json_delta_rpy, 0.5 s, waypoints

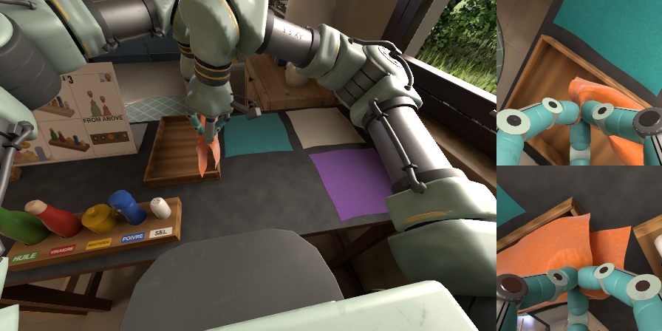R 459 22 202, 17 20 -96, -48 87 10, 1, tips 0 -9 144, 7 2 143, -9 4 144. L 661 19 204, 39 -6 -92, -47 -87 -15, 2, tips 0 10 144, 7 -4 144, -8 -4 144. Base. Head -10 48. Camera 104 -14 477, 65 -12 -75, -17 -98 0

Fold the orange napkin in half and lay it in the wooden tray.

{"right": {"position": {"x": 42.5, "y": 58.1, "z": -2.3}, "rotation": {"roll": 2.4, "pitch": -2.1, "yaw": -0.5}, "grip": 0.00, "thumb": {"thumb_x": 0.0, "thumb_y": 3.3, "thumb_z": -1.5}, "index": {"index_x": -5.1, "index_y": -1.7, "index_z": -2.8}, "middle": {"middle_x": 8.0, "middle_y": -3.8, "middle_z": -4.1}}, "left": {"position": {"x": 42.7, "y": 59.1, "z": -2.2}, "rotation": {"roll": -1.1, "pitch": -5.2, "yaw": 0.4}, "grip": 0.00, "thumb": {"thumb_x": 0.0, "thumb_y": -4.0, "thumb_z": -2.0}, "index": {"index_x": -5.8, "index_y": 2.9, "index_z": -3.0}, "middle": {"middle_x": 5.9, "middle_y": 2.7, "middle_z": -3.1}}, "base": {"forward": 0.0, "left": 0.1, "turn_left": 0.0}, "head": {"pan": -0.1, "tilt": 0.0}}
